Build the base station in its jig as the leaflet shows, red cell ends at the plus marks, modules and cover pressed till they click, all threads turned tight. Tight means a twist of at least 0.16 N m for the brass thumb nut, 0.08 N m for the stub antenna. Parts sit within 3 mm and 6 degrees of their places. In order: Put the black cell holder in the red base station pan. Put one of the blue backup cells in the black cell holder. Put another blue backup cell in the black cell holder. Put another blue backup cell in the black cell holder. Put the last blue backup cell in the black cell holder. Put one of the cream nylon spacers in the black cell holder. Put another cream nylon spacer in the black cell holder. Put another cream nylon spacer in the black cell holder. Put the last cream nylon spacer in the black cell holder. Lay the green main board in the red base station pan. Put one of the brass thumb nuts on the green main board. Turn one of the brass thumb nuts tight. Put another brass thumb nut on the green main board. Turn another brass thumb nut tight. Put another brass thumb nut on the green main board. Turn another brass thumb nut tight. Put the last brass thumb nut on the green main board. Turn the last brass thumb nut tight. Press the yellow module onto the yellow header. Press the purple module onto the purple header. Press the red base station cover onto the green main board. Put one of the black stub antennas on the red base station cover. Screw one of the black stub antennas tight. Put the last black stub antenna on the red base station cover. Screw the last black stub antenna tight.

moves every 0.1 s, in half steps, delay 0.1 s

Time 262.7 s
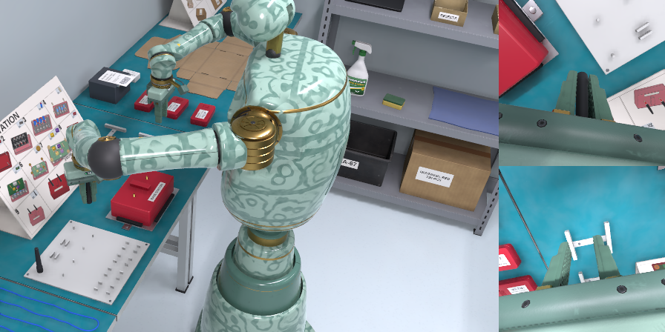C538 R453776661500600502471502404030e504708709 L418786570500600499418499443015e443699509

L575486574501402498500e490464565
L573488573501402498500e495468565
L575490571500404500500e499468573
L570492567500408500500e504470577
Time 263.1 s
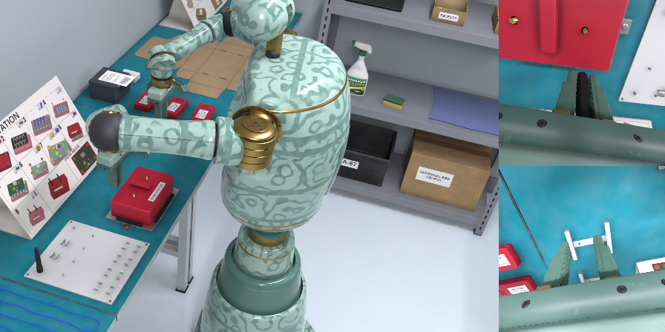C538 R453776661500600502471502404030e504708710 L434783586499600499478499402015e441691524

L566496562501414498500e507476572
L556502555501424498500e511480567
L539512538501446498500e509494549
L525516523500466500500e507504532
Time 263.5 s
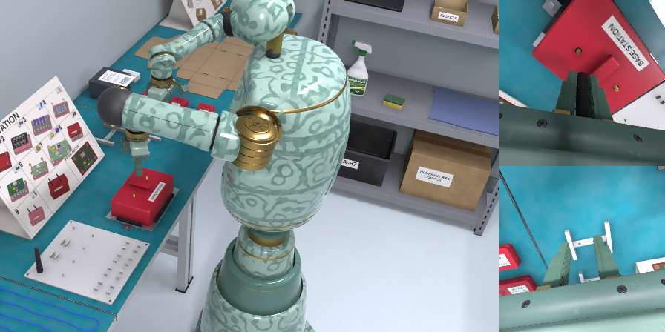C538 R453776661500600502471502404030e504708709 L446784598500600499533499406015e443687539

L512514511500484500500
L505508504
hold
hold
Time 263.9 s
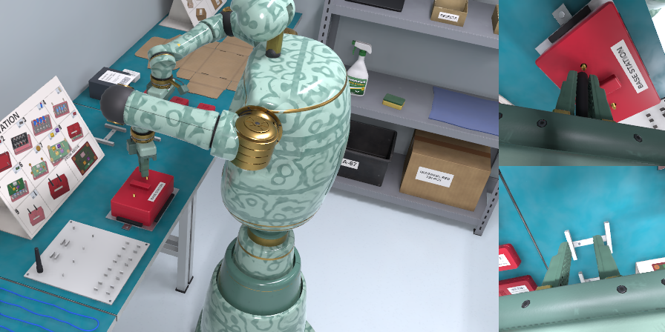C538 R453776661500600502471502404030e504708709 L447786600500600499540499408015e444688541

hold
L508500503
L514502505
L512506504
L504508501
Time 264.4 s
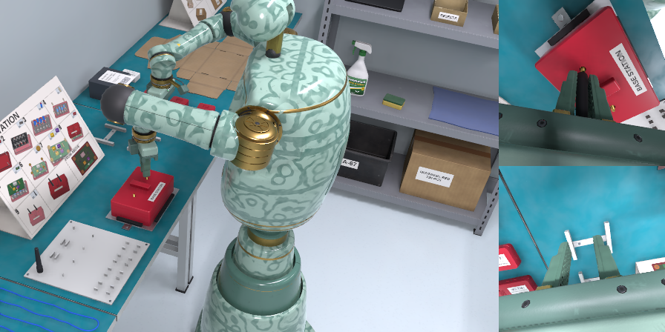C538 R453776661500600502471502404030e504708710 L449787600500600499540499408015e444689542

L500512500
L500514500
L503510500
L500502500
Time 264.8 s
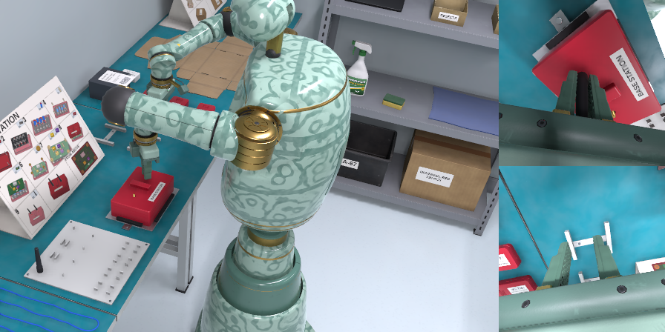C538 R453776661500600502471502404030e504708710 L449789600500600499540499408015e444690543

hold
hold
L500502500500532500500
L500502500500568500500
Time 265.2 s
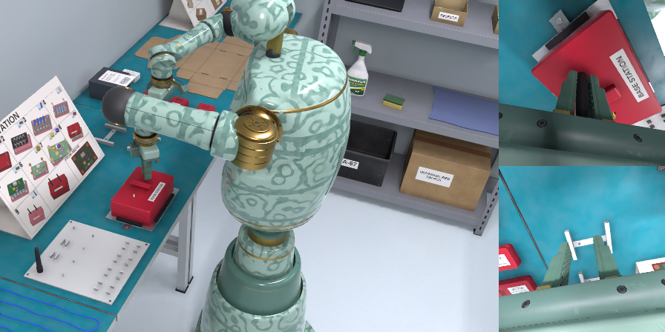C538 R453776661500600502471502404030e504708709 L449789600500600499540499408015e444690543

L500502500502592501500
L498502499503608500500
L498502499500616500500
L498502499500616500500
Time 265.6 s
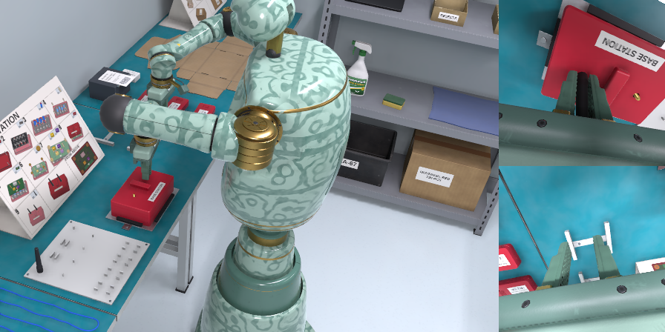C538 R453776661500600502471502404030e504708710 L449789600500600500465500407015e443696539

L498502499500618500500
L498502499502618501500
L498502499502616501500
L498502499500618500500
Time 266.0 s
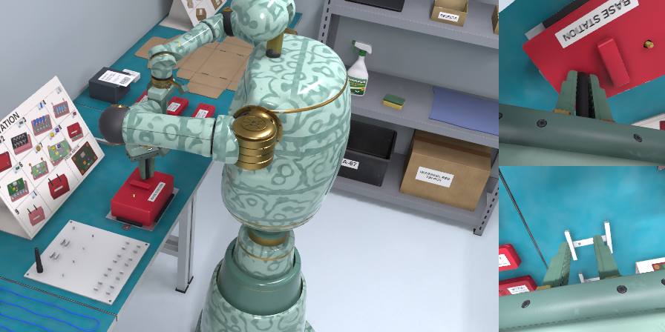C538 R453776661500600502471502404030e504708710 L450789600500600500405500469015e443702536

L497502498500618500500
L497502498502618501500
L497502498502616501500
L497502498500618500500
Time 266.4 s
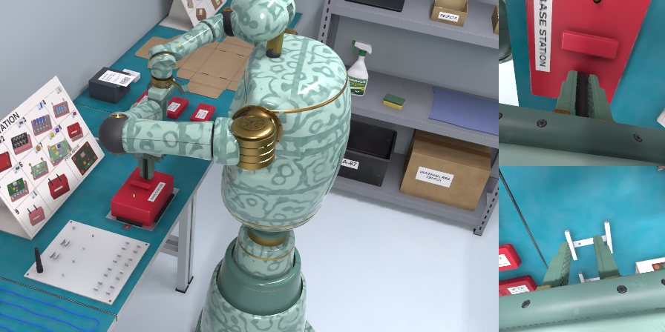C538 R453776661500600502471502404030e504708710 L450789600500600500411500545015e443705534

L497502498500618500500e501514496
L497502498502618501500
L496502499502618501500
L496502499502618501500
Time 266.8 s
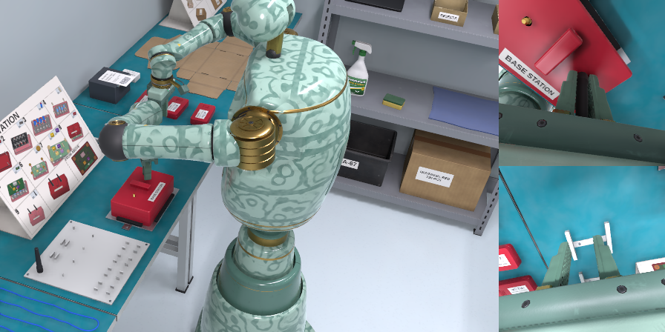C538 R453776661500600502471502404030e504708710 L450790600501600499491501600015e443710532

L496502499502616501500
L496502499502614501500
L496502499502602501500
L496502499502586501500
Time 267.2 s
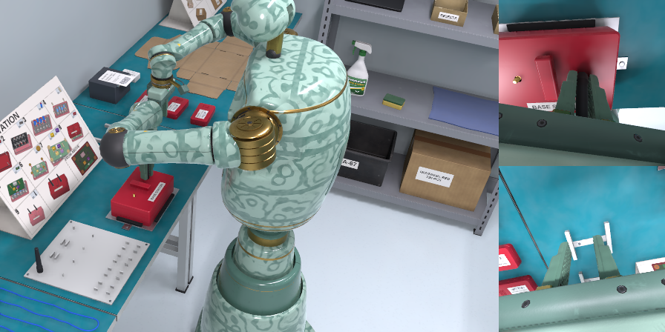C538 R453776661500600502471502404030e504708710 L450790600500600499571500571015e444713531

L496502499502566501500
L496502499500544500500
L496502499500524500500
hold
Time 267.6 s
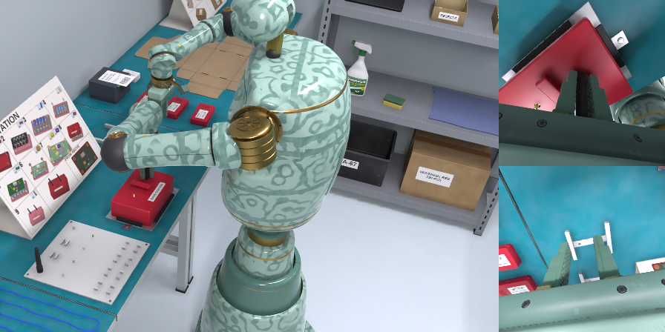C538 R453776661500600502471502404030e504708710 L450790600500600499593500536015e444715531

hold
L496502499500500500510
hold
hold
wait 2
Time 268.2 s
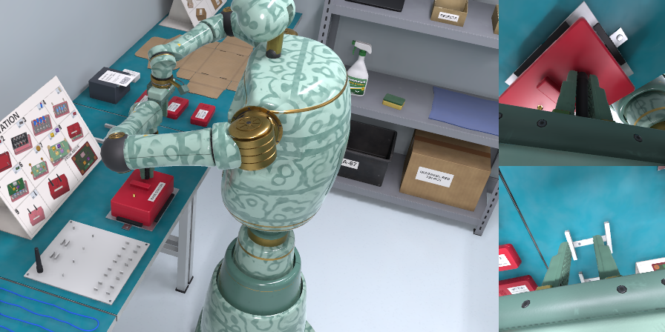C538 R453776661500600502471502404030e504708710 L449790600500600499594500533025e444715531

hold
L501498498502494501500
L501498498502468501500
L500500500500438500500
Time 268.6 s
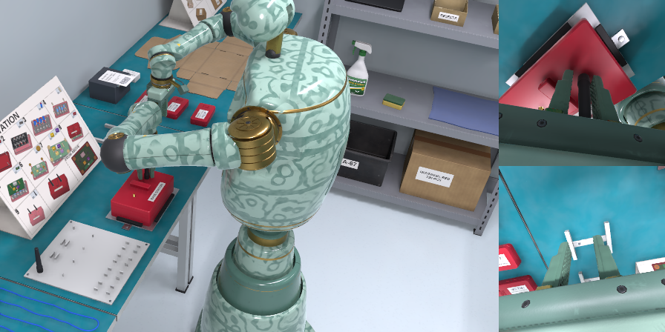C538 R453776661500600502471502404030e504708710 L449790600500600500593500538025e444715530

L500500500498410499500
L502498501500392500500
L503498500500384500500
L503498500500384500500e497476508
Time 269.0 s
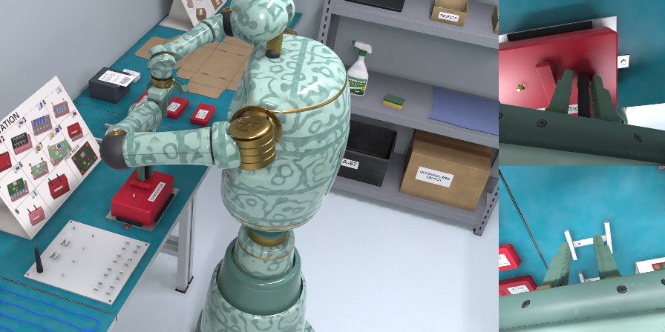C538 R453776661500600502471502404030e504708710 L449790600500600500554500584025e444713531

L500498500500384500500
L500498500498384499500
L501500498498382499500
L501500498500384500500
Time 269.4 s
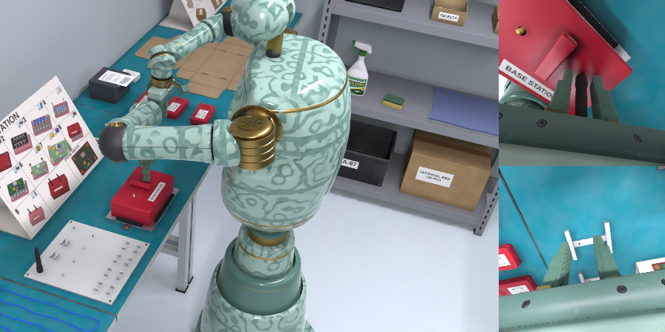C538 R453776661500600502471502404030e504708709 L449790600500600499458501591025e443707533

L500498500500384500500
L502498501500384500500
L502498501498384499500
L501498498498382499500
